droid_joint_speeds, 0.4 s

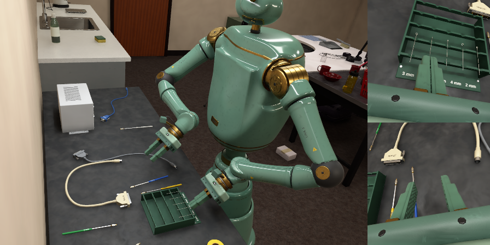R joints 53 15 -101 103 22 -97 -54, 430 21 92, 78 15 -60, 17 -98 -3, 40. L joints -4 57 -53 121 128 63 74, 348 279 46, 81 2 -59, 1 -100 -1, 0. Torso joints 408. Camera 760 968 816, -38 -79 -49, -92 37 11

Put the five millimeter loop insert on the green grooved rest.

[0.00, 0.00, 0.00, 0.00, 0.00, 0.00, 0.00, 0.64, 0.00, -0.01, 0.00, -0.02, 0.00, -0.01, 0.01, 1.00, 0.000]
